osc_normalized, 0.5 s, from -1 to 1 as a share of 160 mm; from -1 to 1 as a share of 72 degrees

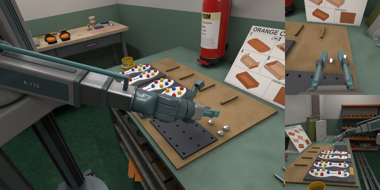R 664 355 80, 47 73 -49, 86 -50 10, 31. Base. Camera 740 -208 525, -46 70 -54, 87 47 -12

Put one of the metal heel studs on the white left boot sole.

[-0.001, -0.001, -0.084, 0.012, 0.022, -0.018, 0.36, 0.000, 0.000, 0.000]
